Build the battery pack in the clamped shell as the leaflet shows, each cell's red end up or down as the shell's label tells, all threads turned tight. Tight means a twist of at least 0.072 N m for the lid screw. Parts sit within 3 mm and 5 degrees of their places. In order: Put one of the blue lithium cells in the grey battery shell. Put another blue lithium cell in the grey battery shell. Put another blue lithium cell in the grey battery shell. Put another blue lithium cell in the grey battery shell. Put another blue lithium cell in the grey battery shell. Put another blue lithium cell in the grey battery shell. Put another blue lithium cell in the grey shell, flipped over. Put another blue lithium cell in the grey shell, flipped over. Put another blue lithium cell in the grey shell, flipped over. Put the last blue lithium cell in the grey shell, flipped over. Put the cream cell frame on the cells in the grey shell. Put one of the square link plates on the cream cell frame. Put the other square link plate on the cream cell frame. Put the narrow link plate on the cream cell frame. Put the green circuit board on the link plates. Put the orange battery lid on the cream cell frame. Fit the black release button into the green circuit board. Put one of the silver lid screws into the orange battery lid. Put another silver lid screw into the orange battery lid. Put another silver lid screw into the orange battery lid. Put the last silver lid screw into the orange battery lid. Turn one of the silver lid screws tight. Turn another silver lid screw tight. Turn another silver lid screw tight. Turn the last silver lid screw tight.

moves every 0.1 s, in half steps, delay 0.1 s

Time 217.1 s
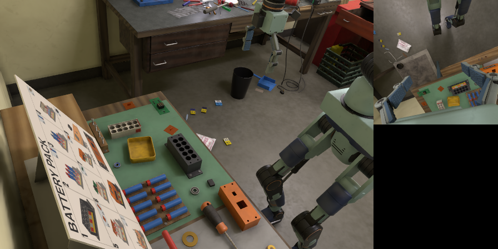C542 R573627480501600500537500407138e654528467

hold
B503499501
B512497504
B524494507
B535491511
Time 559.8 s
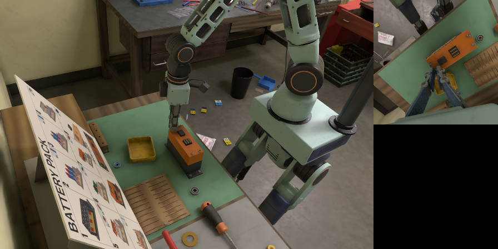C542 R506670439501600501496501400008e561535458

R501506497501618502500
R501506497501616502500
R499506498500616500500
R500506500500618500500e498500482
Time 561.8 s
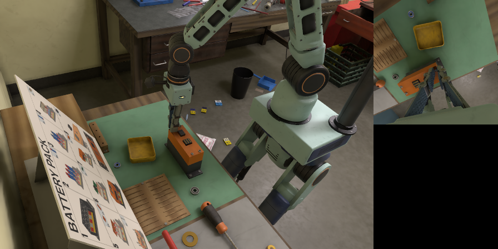C542 R507669439501600501468500595012e564534443

hold
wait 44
R497498499
R498488501
R499482498500480500500
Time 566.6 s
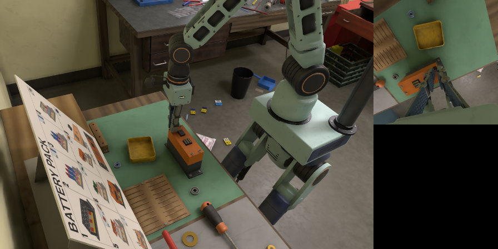C542 R507669439501600501468500595012e564534443

R500488500500442500500
R500498500500414500500
R498500501500406500500
R500498500500406500500
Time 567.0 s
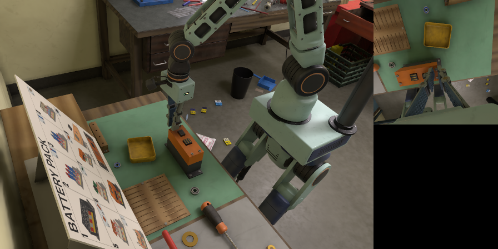C542 R507667439501600501435500576012e565533444

R499498498499408498500
R500500500499408498500
R498502501499406498500e495500522
R500500500500424500500
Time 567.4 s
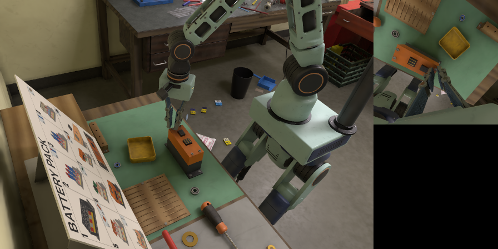C542 R506667439501600501400501507012e565533449

R500500500500466500500
hold
hold
hold
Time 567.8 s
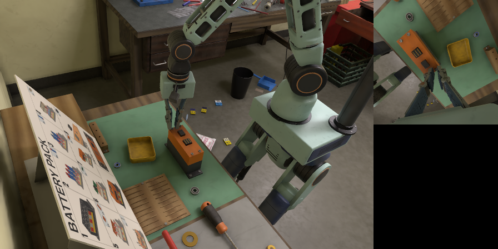C542 R506667439501600501401501483012e565533450

R499506498
R501512497
R502514499
R503512501500500500488
R501508502
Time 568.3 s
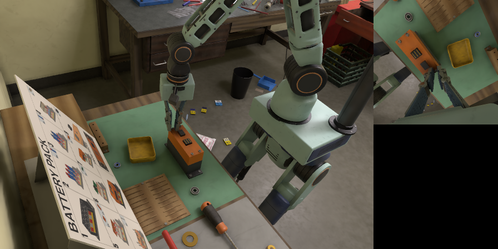C542 R507669439501600501401501483012e563534449

hold
hold
R500504500500506500500
R500504500500536500500
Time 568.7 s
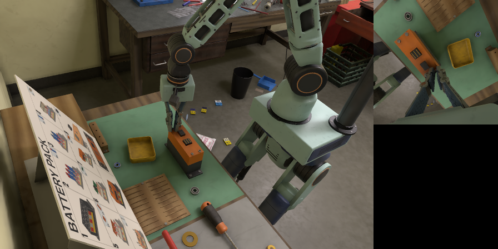C542 R507669439501600501401501483008e563534449

R500504500500568500500
R501504502500584500500
R501504502500586500500
R501504502500586500500
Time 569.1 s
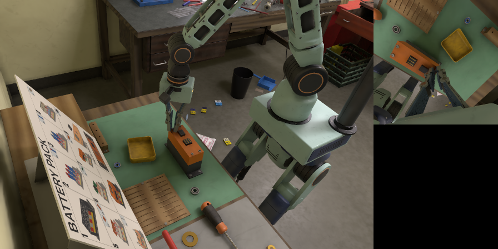C542 R506669439501600501403501524008e563534447

R503504501502582499500e500502488
R502504499502554499500
hold
hold
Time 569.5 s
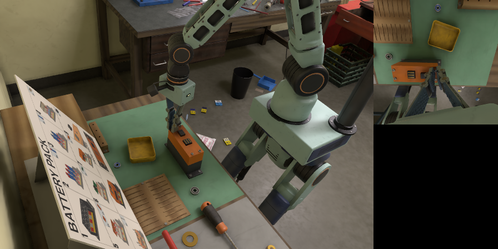C542 R506669439501600501429500570008e563534445

hold
R502502499500502500510
R502502499500500500506
hold
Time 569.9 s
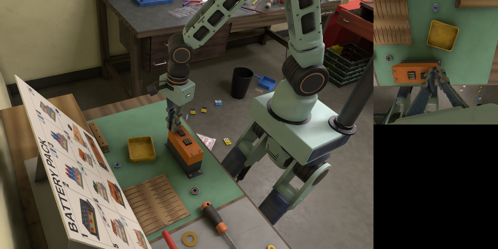C542 R506669439501600501430500571012e564534444

hold
R500498500
R500486500
R501482502500476500500
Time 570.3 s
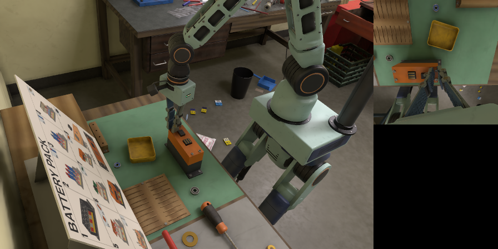C542 R507669439501600501429500571014e565534445

R504490502499428498500
R504498502499394498500
R504500502500384500500
R505498504498384501500
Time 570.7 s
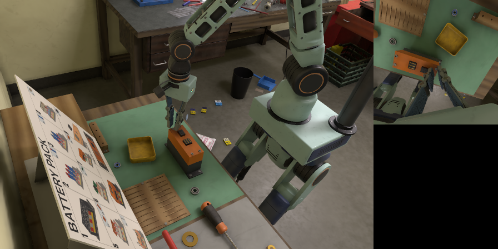C542 R507667439501600501402501521014e566533448

R505498504499384498500
R505500504499382498500
R506502501500382500500e500500526
R506500501498384501500
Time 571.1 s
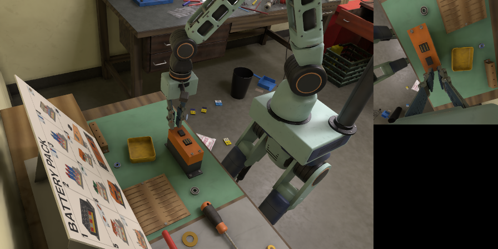C542 R508667440501600501421501439014e566533452

R505500504500384500500
R505500504500382500500
R506500501499384498500
R504500502499384498500
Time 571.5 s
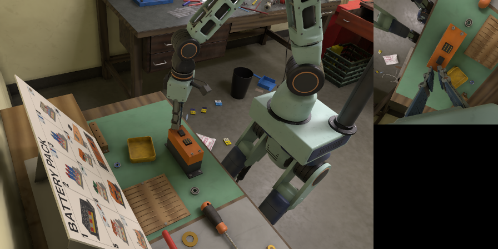C542 R509667440500600501496501400014e567533457

R504500502500382500500
R507500503500382500500
R507500503500382500500e501502531
R504500502498384501500
